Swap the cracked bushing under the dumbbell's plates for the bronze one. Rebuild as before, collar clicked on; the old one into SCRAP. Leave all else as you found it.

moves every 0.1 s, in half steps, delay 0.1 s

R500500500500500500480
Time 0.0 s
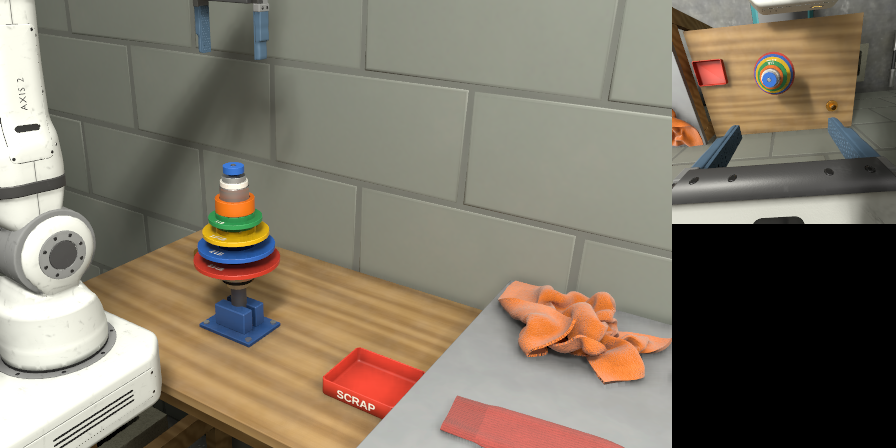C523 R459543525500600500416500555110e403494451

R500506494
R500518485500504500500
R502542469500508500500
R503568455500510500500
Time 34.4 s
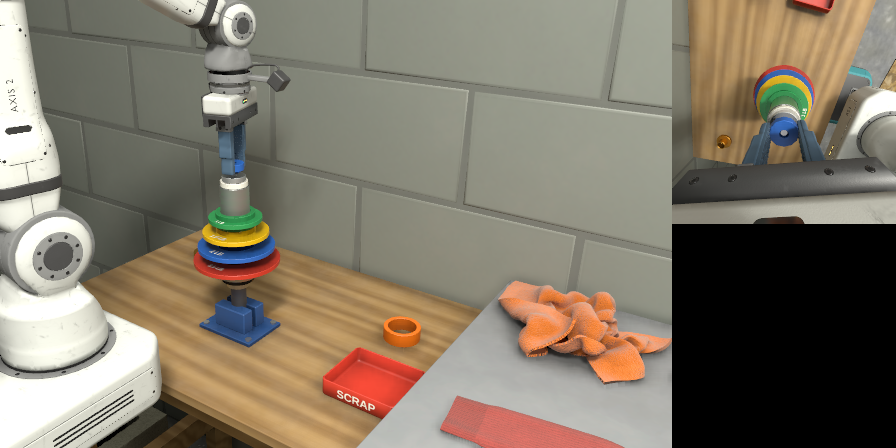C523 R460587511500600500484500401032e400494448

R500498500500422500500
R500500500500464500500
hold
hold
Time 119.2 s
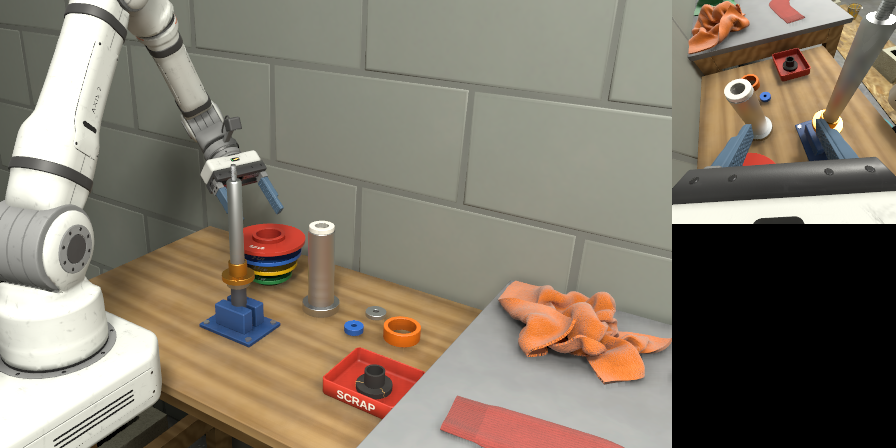C523 R471616533553562442426499433080e419512505

R605486517499506498500
R580500506
R550510496502502499500
R522510495
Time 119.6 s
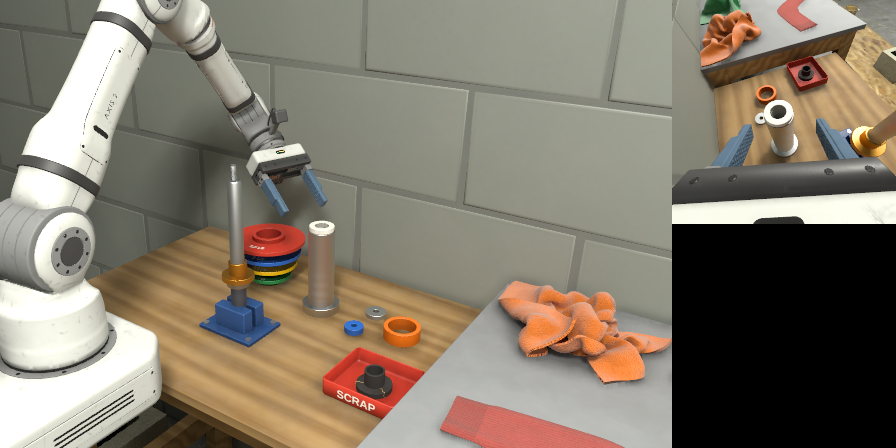C523 R490614535550562439424499436080e430516508

hold
hold
hold
hold
R506512493
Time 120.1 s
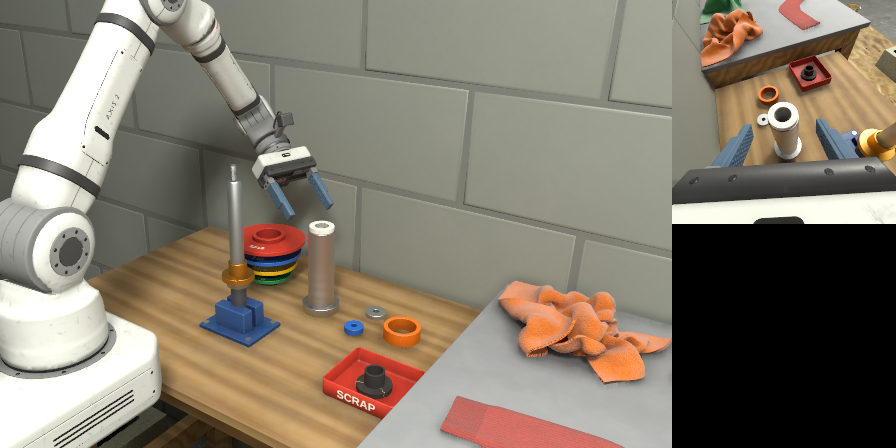C523 R491615535551562440424500436080e431517508

R512526486
R522548474
R527560467
R527558467
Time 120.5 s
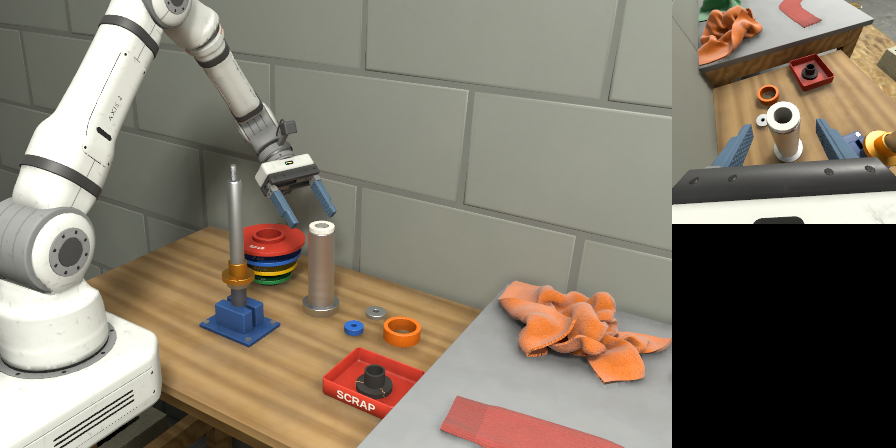C523 R494620533551562440424500435080e433518509

R520544476
R511526485
R507516491500500500460
R505508496500500500460
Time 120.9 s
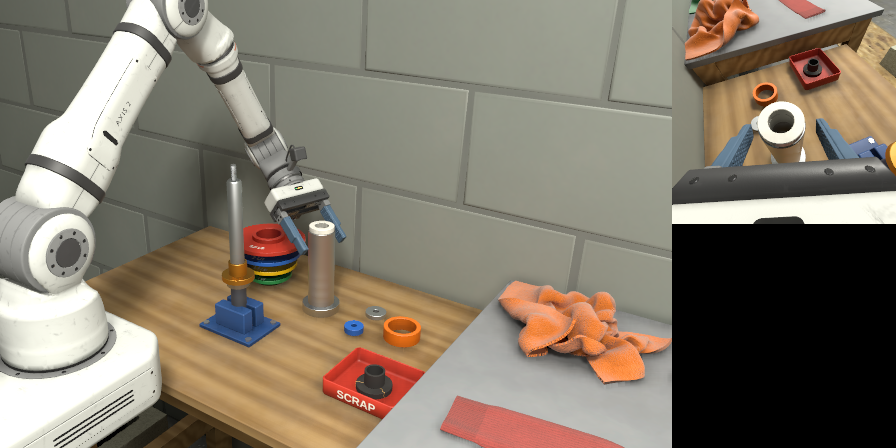C523 R498629527551562440424500436080e438522511

R501504497500500500460
R500500500500500500460
R500498500500500500460
R500500500500500500460
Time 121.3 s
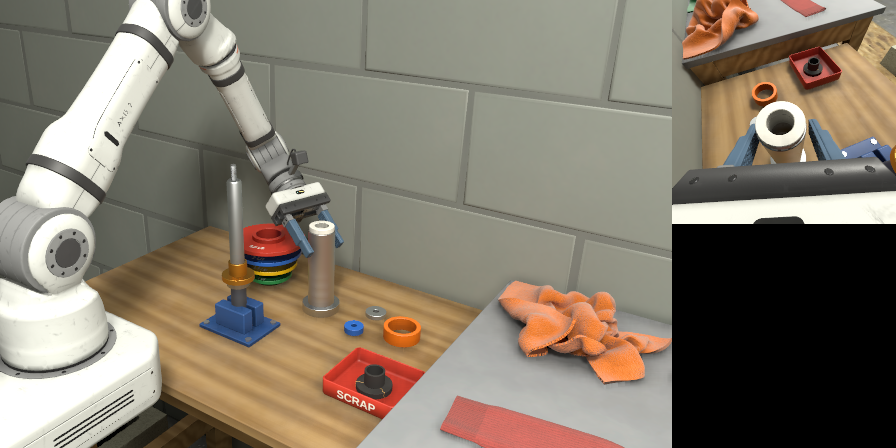C523 R498631527551562440423500436056e439522511

R499500498500500500460
R499500498500500500490
R499500498500500500490
R499500498500500500490
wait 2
R499482498
R499462498
